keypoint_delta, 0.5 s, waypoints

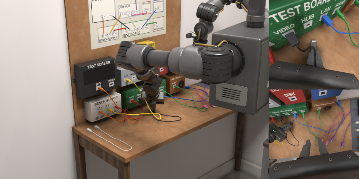R 279 563 1841, -19 97 18, 70 0 72, 26. L 74 760 1788, 3 81 59, 100 2 -9, 3. Base. Camera 780, -1 35 94, 100 2 0

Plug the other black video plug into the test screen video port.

R500501502499500499499500499 L503479498502501497511503496 B500500500
